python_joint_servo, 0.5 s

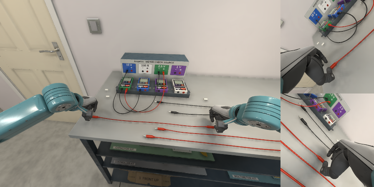R joints 91 66 -85 124 48 -74 62, 516 -287 19, 0 -9 -100, 100 -1 0, 9, tips 17 29 107, 18 64 108, 6 44 74. L joints 58 56 -45 124 42 -88 49, 519 275 19, 0 9 -100, -100 1 0, 10, tips 18 -29 106, 18 -65 108, 6 -43 74. Torso joints 215. Base. Head 6 38. Camera 193 9 422, 79 8 -61, 10 -100 0
right.servo_j([1.586, 1.155, -1.481, 2.171, 0.846, -1.293, 1.090])
right.gripper.move(0.009)
right.move_thumb(0.017, 0.029, 0.107)
right.move_index(0.018, 0.064, 0.108)
right.move_middle(0.006, 0.044, 0.074)
left.servo_j([1.020, 0.985, -0.792, 2.162, 0.729, -1.533, 0.858])
left.gripper.move(0.010)
left.move_thumb(0.018, -0.029, 0.106)
left.move_index(0.018, -0.065, 0.108)
left.move_middle(0.006, -0.043, 0.074)
torso.move(0.215)
base.move(0.000, 0.000, 0.000)
head.move(0.100, 0.659)

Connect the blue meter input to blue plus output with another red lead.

right.servo_j([1.574, 1.115, -1.543, 2.168, 0.779, -1.272, 1.152])
right.gripper.move(0.002)
right.move_thumb(0.017, 0.034, 0.107)
right.move_index(0.018, 0.058, 0.108)
right.move_middle(0.007, 0.044, 0.074)
left.servo_j([0.988, 0.942, -0.834, 2.156, 0.650, -1.527, 0.887])
left.gripper.move(0.003)
left.move_thumb(0.017, -0.034, 0.106)
left.move_index(0.018, -0.059, 0.108)
